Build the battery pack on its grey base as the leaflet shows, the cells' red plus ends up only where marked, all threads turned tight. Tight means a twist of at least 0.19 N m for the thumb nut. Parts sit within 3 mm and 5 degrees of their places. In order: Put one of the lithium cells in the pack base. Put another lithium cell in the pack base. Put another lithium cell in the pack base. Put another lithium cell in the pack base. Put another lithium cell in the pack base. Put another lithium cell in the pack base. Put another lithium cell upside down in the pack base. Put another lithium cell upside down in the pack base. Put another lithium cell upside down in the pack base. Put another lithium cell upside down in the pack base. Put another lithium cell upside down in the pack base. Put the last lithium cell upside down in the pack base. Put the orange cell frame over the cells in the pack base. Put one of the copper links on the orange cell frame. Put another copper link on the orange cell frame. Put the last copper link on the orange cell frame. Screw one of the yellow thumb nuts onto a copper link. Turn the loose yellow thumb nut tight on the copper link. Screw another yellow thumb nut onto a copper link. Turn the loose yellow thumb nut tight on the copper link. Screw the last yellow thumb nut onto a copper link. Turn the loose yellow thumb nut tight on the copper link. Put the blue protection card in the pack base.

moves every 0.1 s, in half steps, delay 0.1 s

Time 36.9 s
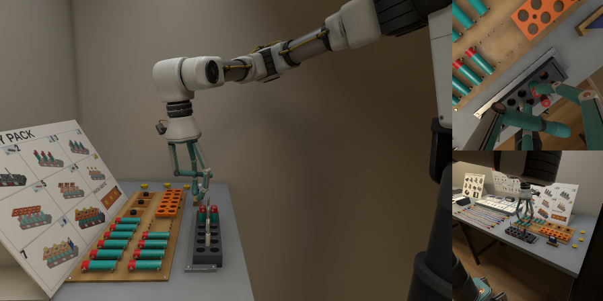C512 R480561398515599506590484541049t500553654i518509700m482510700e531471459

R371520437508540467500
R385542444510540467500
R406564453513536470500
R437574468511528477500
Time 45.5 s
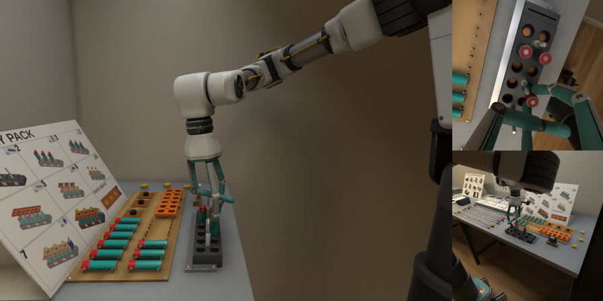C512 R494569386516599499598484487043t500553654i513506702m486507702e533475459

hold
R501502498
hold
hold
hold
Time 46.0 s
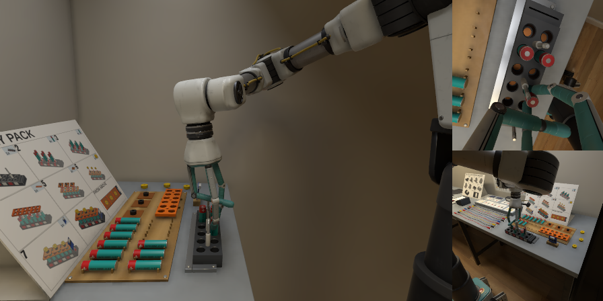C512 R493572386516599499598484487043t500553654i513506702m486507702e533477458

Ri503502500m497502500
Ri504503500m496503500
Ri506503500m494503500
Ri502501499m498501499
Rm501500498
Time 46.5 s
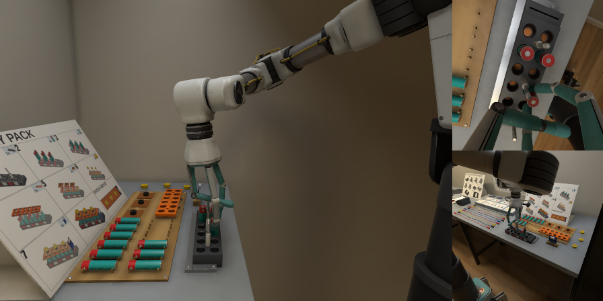C512 R493572386516599499598485487050t500553654i518509703m481510702e533477458

Ri499501498
hold
Rm500501499
Ri500500499
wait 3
R501476498
R501450498
R497416497
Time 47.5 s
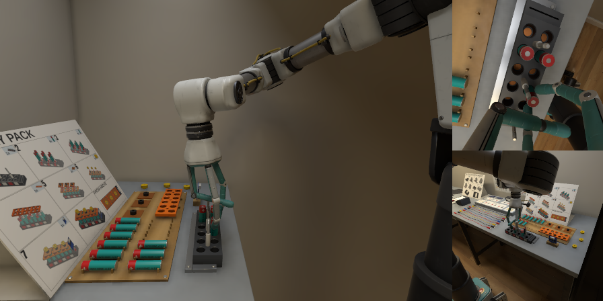C512 R493572386516599499598484487049t500553654i517510700m483510700e533476458

R486400493501498498500e489456507
R451424485500492492500
R411464475501488481500
R381502468500484475500
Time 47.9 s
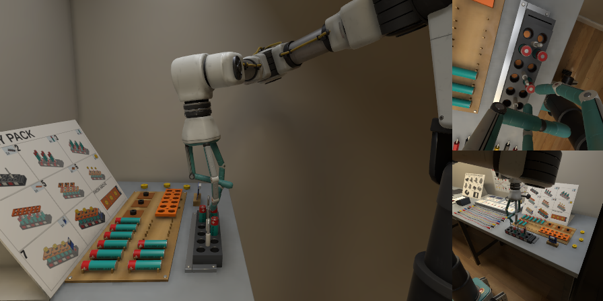C512 R491559385516599500598484488049t500553654i517510700m483510700e531471459

R367518463501482471500
R365526463500482473500
R370532464500480473500
R383554469498482474500
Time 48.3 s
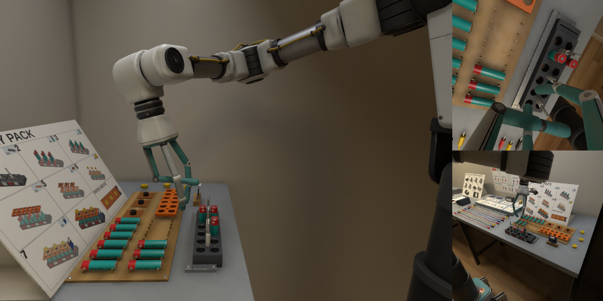C512 R472560381531595502595469497049t500553654i517510700m483510700e515474442

R403574475498484476500
R438580484498488482500
R469570491
R490548500501496498500
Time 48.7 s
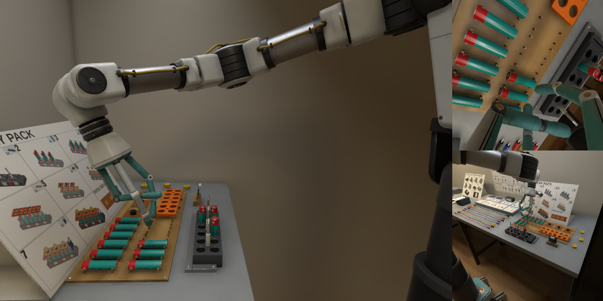C512 R456570376544590503589456506049t500553654i517510700m483510700e502480418

R499526502
hold
hold
hold
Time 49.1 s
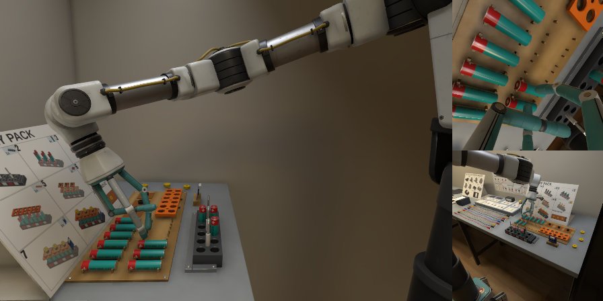C512 R454576377546589504589454507049t500553654i517510700m483510700e501483412

hold
R504512499e498500490
R504526499
R504538499498498500500
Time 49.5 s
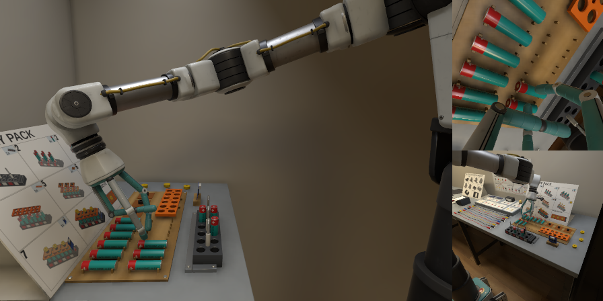C512 R454577377545589504589454507049t500553654i517510700m483510700e501483412

R504540499
R504530499
hold
R502504500
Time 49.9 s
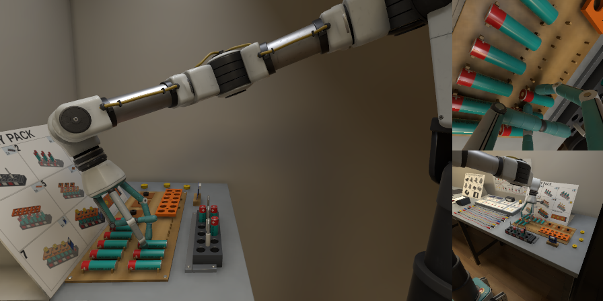C512 R455583377545589504589454508049t500553654i517510700m483510700e501485409

hold
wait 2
Ri496498501m504497501
hold
Ri495497501m505497501
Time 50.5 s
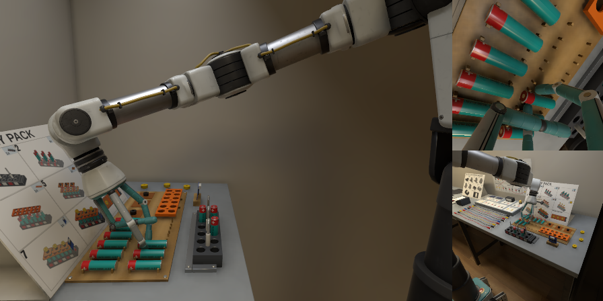C512 R455584377545589504589455508048t500553654i516509700m484510700e501485409

Ri494497500m506497500
Ri493497499m507497499
Ri492497498m508497498
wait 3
R504476499
R504454499500500502500
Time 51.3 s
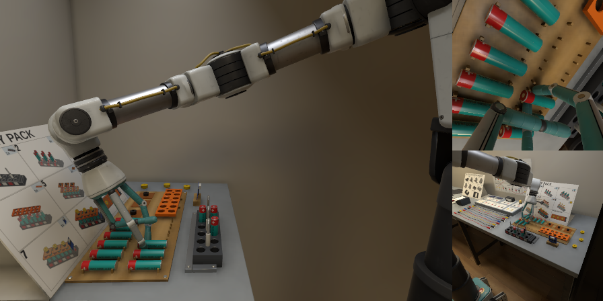C512 R455584377545589504589455508043t500553654i513507701m486507702e501485409

R514438505499500515500
R529436507498500527500
R545442514496500540500
R558454519495502553500e579468662
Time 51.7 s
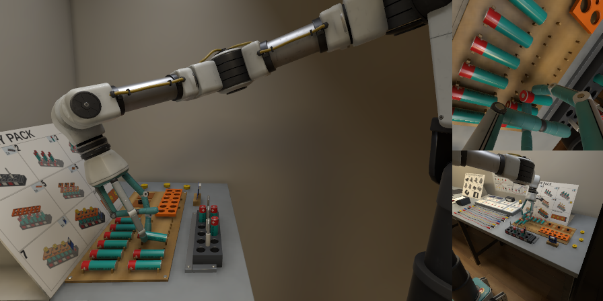C512 R455577377540592504591460508042t500553654i514506701m486506702e503482419

R567466520493502562500
R575482521493502570500
R583492519492500574500
R576498514490500568500
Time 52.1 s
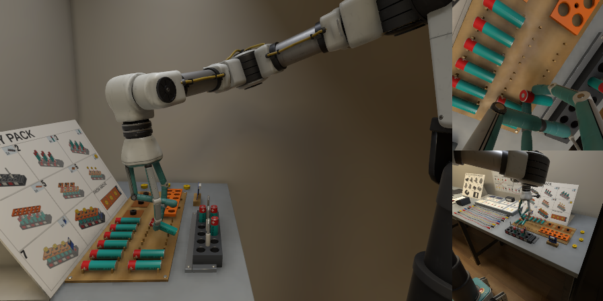C512 R462572381509600502599491508042t500553654i514506701m486506702e518478444

R564500509492498558500
R542498502493498539500
hold
hold
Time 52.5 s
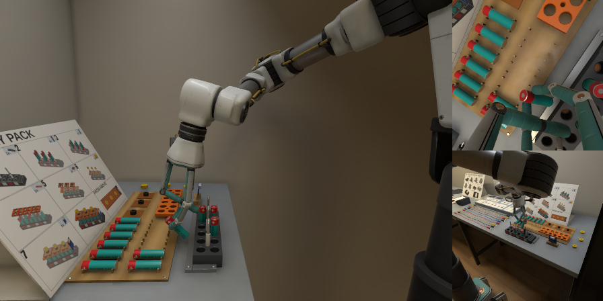C512 R470572384476597499597524508042t500553654i514506701m486506702e535479459

hold
hold
hold
R512498499
R519496501499502496500
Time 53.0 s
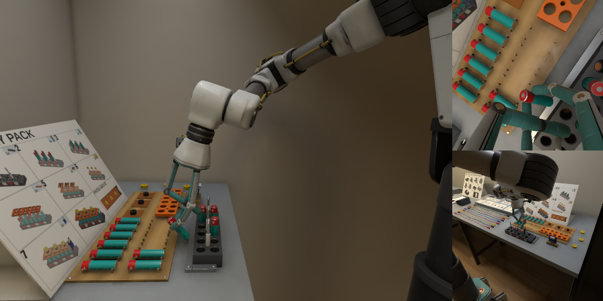C512 R471572383472596498596528508042t500553654i514506701m486506702e537479460

R521492503501502481500
R517484502504502466500
R510482500505500453500
R510482498505500445500
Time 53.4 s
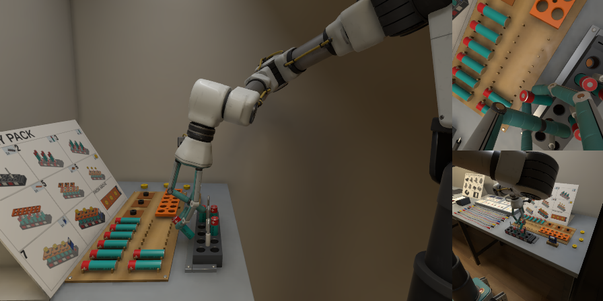C512 R473572384477597498597523507042t500553654i514506701m486506702e536478460

R512484497504500443500
R514486497504500443500
R514490497504498443500
R514490497505498445500
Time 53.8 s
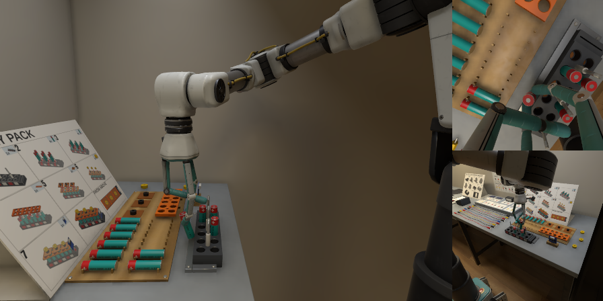C512 R477570384508600500599492507042t500553654i514506701m486506702e526476453

R511474495504498460500
R511458495501494479500
R524458496497470505500
R543470498493446522500
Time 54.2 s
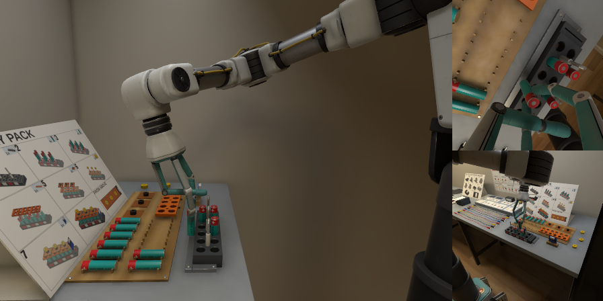C512 R480568384531595502595469508042t500553654i514506701m486506702e519475446

R551486498493436529500e541482548
R547494497494442524500
R530496497496460516500
R516498496496478509500
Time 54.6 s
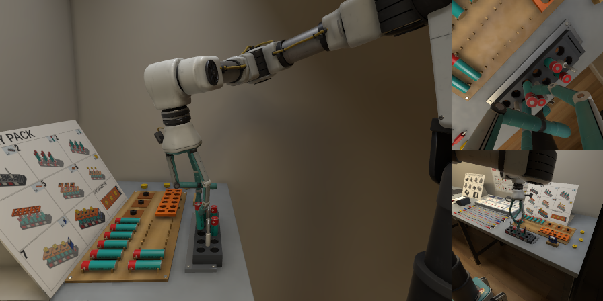C512 R485564385519598507591480536042t500553654i514506701m487506702e524473452

R508498498499490504500
hold
hold
hold
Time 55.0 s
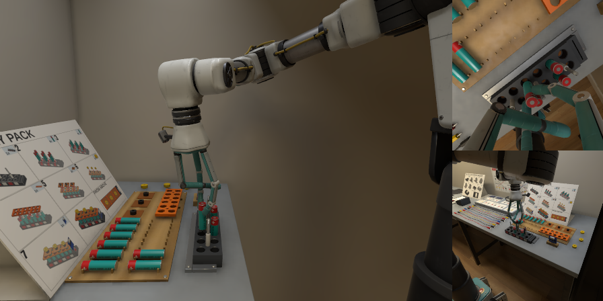C512 R487564384514599507588484546042t500553654i514506701m487506702e525472454

hold
R501502498499500502500
R503508497498500507500
R503510497
R503512497
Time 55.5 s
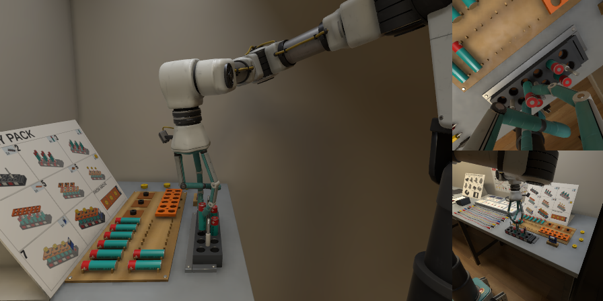C512 R486564384513599507588485546042t500553654i514506701m487506702e526472454

R501512498499500502500
R501514498
R501518498
R501524498
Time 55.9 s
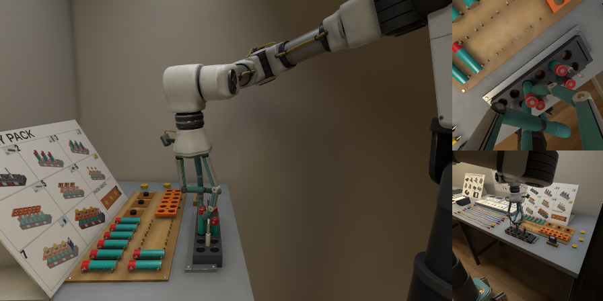C512 R487567384511599506588487546042t500553654i514506701m487506702e527474454

R501528498
R501528498
R504520499
hold
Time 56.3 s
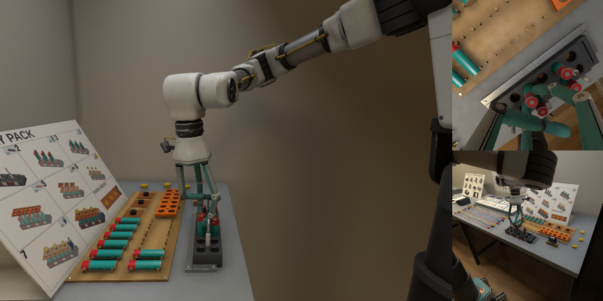C512 R486571384511599506588487546042t500553654i514506701m487506702e527475454

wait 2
R501498498
hold
Ri504502500m496502500
Ri505503500m495503500
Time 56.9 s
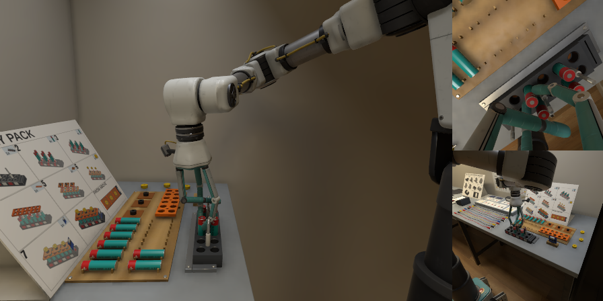C512 R487573384511599506588487546042t500553654i514506701m487506702e527476454

Ri506504500m494504500
Ri502502500m498502500
Ri499500499m501501499
Ri498500498
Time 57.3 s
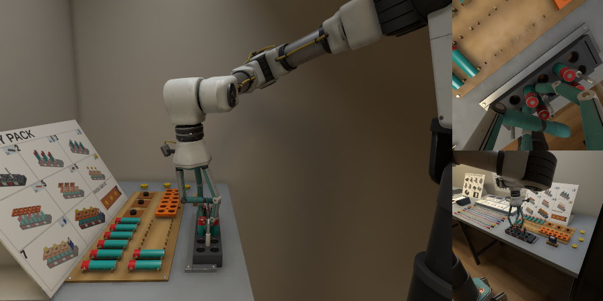C512 R486573384511599506588487546049t500553654i518509701m482510701e527476454

Rm501500498
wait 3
R501474498
R499450496
R483424490501506496500
